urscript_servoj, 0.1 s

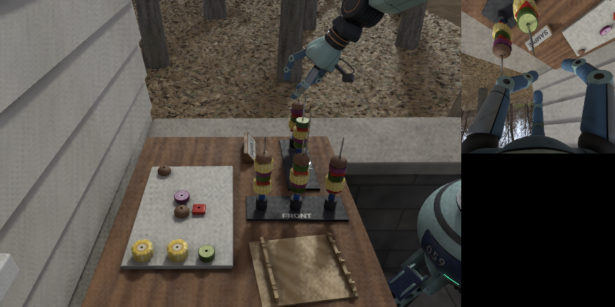R joints 72 2 116 41 35 -94, 209 -453 257, 37 -38 -85, 92 -1 40, 47, tips 0 -8 147, 43 24 147, -33 19 147. Torso joints 211. Base. Camera 724 314 656, -31 -76 -57, -92 38 -1
servoj([1.2629, 0.0416, 2.0289, 0.7136, 0.6025, -1.6351])
rq_move(170)
set_thumb([0.000, -0.008, 0.147])
set_index([0.043, 0.024, 0.147])
set_middle([-0.033, 0.019, 0.147])
set_torso([0.211])
set_base([0.000, 0.000, 0.0000])

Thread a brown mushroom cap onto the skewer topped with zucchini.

servoj([1.1458, 0.1379, 1.9554, 0.6729, 0.5184, -1.5180])
set_index([0.042, 0.024, 0.147])
